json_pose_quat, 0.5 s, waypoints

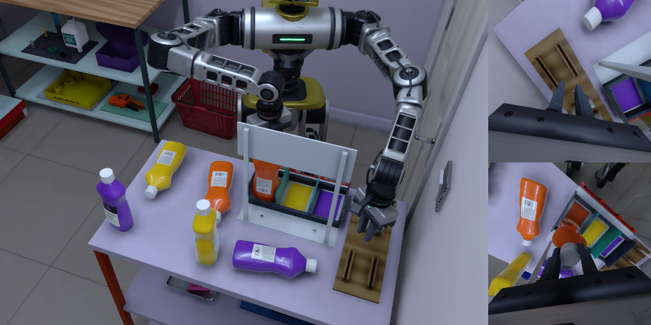R 414 -76 206, 0 0 -100, -48 88 0, 33. L 627 175 106, 10 -10 -99, -90 -43 -5, 20. Base. Camera 1347 -135 1103, -70 0 -72, -1 100 0
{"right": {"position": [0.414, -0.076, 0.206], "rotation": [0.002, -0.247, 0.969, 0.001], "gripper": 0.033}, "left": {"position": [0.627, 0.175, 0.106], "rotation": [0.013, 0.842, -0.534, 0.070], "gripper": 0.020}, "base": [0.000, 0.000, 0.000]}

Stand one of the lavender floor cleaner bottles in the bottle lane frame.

{"right": {"position": [0.414, -0.076, 0.205], "gripper": 0.050}}
